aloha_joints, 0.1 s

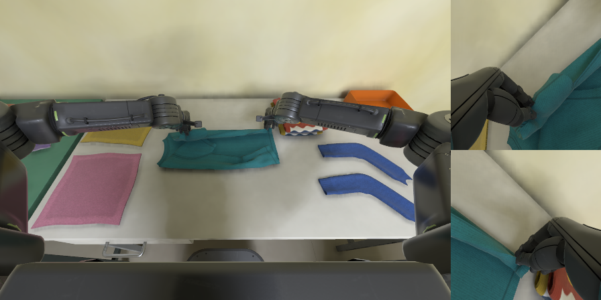R joints 82 44 -99 101 46 -61 72, 582 -165 826, 0 0 -100, 100 0 0, 0, tips 14 38 105, 19 44 106, 4 43 106, -11 38 102, -23 40 92. L joints 89 44 -104 113 45 -68 82, 536 137 852, 0 0 -100, -100 0 0, 0, tips 12 -32 105, 18 -42 105, 4 -41 106, -11 -38 102, -23 -40 92. Torso joints 649. Base. Head 0 54. Camera 127 0 1309, 58 0 -81, 0 -100 0
[1.550, 0.771, -1.808, 1.972, 0.792, -1.181, 1.426, 0.00, 0.012, -0.032, 0.105, 0.018, -0.042, 0.105, 0.004, -0.041, 0.106, -0.011, -0.038, 0.102, -0.023, -0.040, 0.092, 1.438, 0.769, -1.726, 1.757, 0.801, -1.059, 1.249, 0.00, 0.014, 0.038, 0.105, 0.019, 0.044, 0.106, 0.004, 0.043, 0.106, -0.011, 0.038, 0.102, -0.023, 0.040, 0.092, 0.649, 0.000, 0.000, 0.000, -0.002, 0.948]

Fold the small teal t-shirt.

[1.511, 0.783, -1.838, 2.016, 0.721, -1.183, 1.485, 0.00, 0.019, -0.071, 0.079, 0.014, -0.018, 0.093, 0.004, -0.028, 0.099, -0.011, -0.038, 0.102, -0.023, -0.041, 0.092, 1.422, 0.777, -1.733, 1.779, 0.774, -1.060, 1.273, 0.00, 0.019, 0.076, 0.079, 0.015, 0.019, 0.093, 0.005, 0.031, 0.099, -0.011, 0.038, 0.102, -0.023, 0.040, 0.092, 0.650, 0.000, 0.000, 0.000, -0.001, 0.948]
